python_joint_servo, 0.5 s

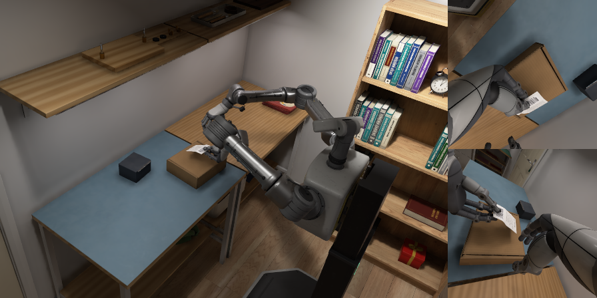R joints 81 60 -74 91 105 -48 -16, 738 -186 963, 3 5 -100, 51 86 6, 49, tips 13 18 134, 25 83 135, 6 84 135, -11 84 131. L joints 112 24 -119 110 53 -55 -55, 684 -53 933, 97 -6 -24, 24 -1 97, 0, tips 17 -42 134, 25 -55 136, 7 -55 135, -11 -51 131. Torso joints 647. Base. Camera -189 1282 2161, 40 -69 -60, -82 -56 10
right.servo_j([1.413, 1.046, -1.285, 1.582, 1.837, -0.845, -0.280])
right.gripper.move(0.049)
right.move_thumb(0.013, 0.018, 0.134)
right.move_index(0.025, 0.083, 0.135)
right.move_middle(0.006, 0.084, 0.135)
right.move_ring(-0.011, 0.084, 0.131)
left.servo_j([1.954, 0.428, -2.068, 1.915, 0.920, -0.968, -0.962])
left.gripper.move(0.000)
left.move_thumb(0.017, -0.042, 0.134)
left.move_index(0.025, -0.055, 0.136)
left.move_middle(0.007, -0.055, 0.135)
left.move_ring(-0.011, -0.051, 0.131)
torso.move(0.647)
base.move(0.000, 0.000, 0.000)

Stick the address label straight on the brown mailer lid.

right.servo_j([1.402, 0.945, -1.247, 1.467, 1.894, -0.920, -0.444])
right.gripper.move(0.050)
left.servo_j([1.944, 0.419, -2.069, 1.893, 0.942, -0.956, -0.977])
left.move_thumb(0.018, -0.051, 0.131)
left.move_index(0.024, -0.050, 0.134)
left.move_middle(0.007, -0.053, 0.134)
left.move_ring(-0.011, -0.052, 0.131)
